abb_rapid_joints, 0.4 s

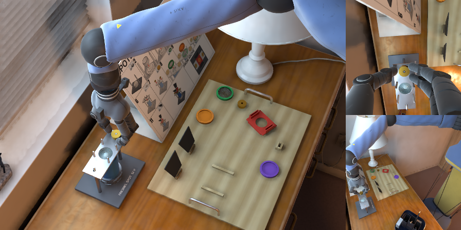R joints 87 34 -109 69 -70 5 -43, 915 -333 920, 0 0 -100, -98 18 0, 27, tips 0 -26 176, 15 21 177, -15 25 178. Torso joints 857. Base. Camera 406 408 2222, 24 -53 -81, -92 -39 -1
MoveAbsJ [87.0,34.0,-108.7,69.0,-70.1,4.7,-43.3], vmax, fine, tool0;
g_MoveTo 26.6;
Set_thumb [0.0,-25.8,176.4];
Set_index [15.2,21.3,176.7];
Set_middle [-15.2,25.3,177.6];
Set_torso [857.0];
Set_base [0.0,0.0,0.0];

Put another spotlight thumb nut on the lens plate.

MoveAbsJ [89.2,38.0,-110.7,77.1,-70.9,-1.1,-45.1], vmax, fine, tool0;
g_MoveTo 34.5;
Set_thumb [0.0,-29.8,176.4];
Set_index [15.2,28.3,177.7];
Set_middle [-15.2,28.8,177.6];
Set_base [0.0,-0.2,0.0];
